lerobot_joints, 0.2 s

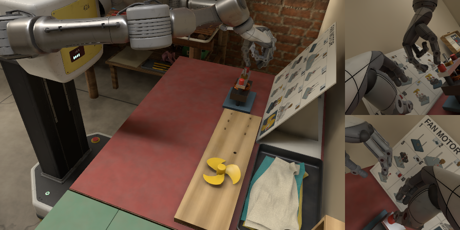R joints 102 14 -89 80 68 -61 75, 680 219 138, -1 0 -100, 93 38 -1, 22, tips 16 32 133, 26 70 136, 7 70 135, -11 44 71. L joints 26 68 -18 101 124 -27 -43, 689 325 120, 45 -58 -69, -54 43 -72, 39, tips 14 -23 134, 25 -79 136, 7 -79 135, -11 -80 132. Torso joints 563. Base. Camera 785 -778 677, -30 72 -63, 92 39 1
{"right_j1.pos": 102.5, "right_j2.pos": 14.1, "right_j3.pos": -88.7, "right_j4.pos": 79.5, "right_j5.pos": 67.9, "right_j6.pos": -61.1, "right_j7.pos": 74.6, "right_grip.pos": 21, "right_thumb_x.pos": 15.6, "right_thumb_y.pos": 31.9, "right_thumb_z.pos": 133.4, "right_index_x.pos": 26.1, "right_index_y.pos": 70.0, "right_index_z.pos": 135.8, "right_middle_x.pos": 7.0, "right_middle_y.pos": 69.9, "right_middle_z.pos": 135.3, "right_ring_x.pos": -10.7, "right_ring_y.pos": 43.7, "right_ring_z.pos": 71.1, "left_j1.pos": 25.9, "left_j2.pos": 68.0, "left_j3.pos": -18.1, "left_j4.pos": 101.4, "left_j5.pos": 124.3, "left_j6.pos": -27.4, "left_j7.pos": -43.4, "left_grip.pos": 38, "left_thumb_x.pos": 14.1, "left_thumb_y.pos": -23.1, "left_thumb_z.pos": 134.2, "left_index_x.pos": 25.1, "left_index_y.pos": -78.9, "left_index_z.pos": 135.6, "left_middle_x.pos": 6.8, "left_middle_y.pos": -78.6, "left_middle_z.pos": 135.3, "left_ring_x.pos": -11.3, "left_ring_y.pos": -79.6, "left_ring_z.pos": 131.6, "t1.pos": 563.4, "forward.pos": 0.0, "left.pos": 0.0, "turn_left.pos": 0.0}

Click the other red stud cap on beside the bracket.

{"right_j1.pos": 101.4, "right_j2.pos": 13.7, "right_j3.pos": -89.8, "right_j4.pos": 79.5, "right_j5.pos": 66.1, "right_j6.pos": -60.3, "right_j7.pos": 75.5, "right_grip.pos": 22, "right_thumb_x.pos": 15.6, "right_thumb_y.pos": 31.1, "right_thumb_z.pos": 135.5, "right_index_x.pos": 26.1, "right_index_y.pos": 70.7, "right_index_z.pos": 135.7, "right_middle_x.pos": 7.0, "right_middle_y.pos": 70.1, "right_middle_z.pos": 135.3, "right_ring_x.pos": -10.7, "right_ring_y.pos": 43.8, "right_ring_z.pos": 70.4, "left_j1.pos": 26.1, "left_j2.pos": 67.8, "left_j3.pos": -18.2, "left_j4.pos": 101.0, "left_j5.pos": 124.4, "left_j6.pos": -27.7, "left_j7.pos": -43.5, "left_grip.pos": 38, "left_thumb_x.pos": 14.4, "left_thumb_y.pos": -23.4, "left_thumb_z.pos": 134.2, "left_index_x.pos": 25.1, "left_index_y.pos": -78.9, "left_index_z.pos": 135.6, "left_middle_x.pos": 6.7, "left_middle_y.pos": -78.8, "left_middle_z.pos": 135.3, "left_ring_x.pos": -11.2, "left_ring_y.pos": -79.6, "left_ring_z.pos": 131.6, "t1.pos": 562.5, "forward.pos": 0.0, "left.pos": 0.1, "turn_left.pos": 0.0}
